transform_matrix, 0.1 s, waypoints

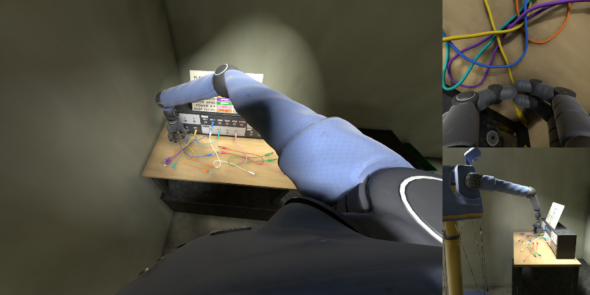R 907 51 2, 0 1 -100, -12 99 1, 0, tips 0 -11 159, 15 5 160, -15 6 160. Head -19 53. Camera 127 -9 857, 57 -20 -80, -32 -95 1
matrix: -0.992 -0.124 0.000 0.907 -0.124 0.992 0.006 0.051 -0.001 0.006 -1.000 0.002; gripper: 0.000; thumb: 0.000 -0.011 0.159; index: 0.015 0.005 0.160; middle: -0.015 0.006 0.160
head: -0.330 0.925

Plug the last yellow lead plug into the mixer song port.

matrix: -0.991 -0.131 0.001 0.906 -0.131 0.991 0.005 0.050 -0.002 0.005 -1.000 -0.002; thumb: 0.000 0.010 0.144; index: 0.015 -0.012 0.149; middle: -0.015 -0.011 0.149
head: -0.328 0.923
